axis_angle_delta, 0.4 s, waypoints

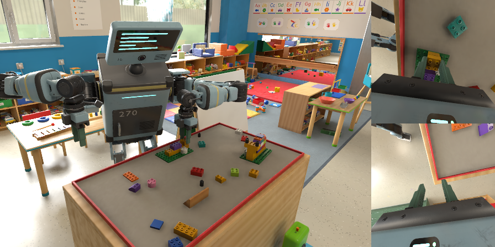R 449 -289 168, 1 0 -100, 92 39 0, 42. L 366 172 58, 0 0 -100, 92 38 0, 30. Base. Camera 1383 -243 598, -85 35 -38, 37 93 2

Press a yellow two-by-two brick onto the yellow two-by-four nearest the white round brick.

left position: 0.1 -0.1 -1.4; gripper: 0.0
base: 0.0 0.0 0.0
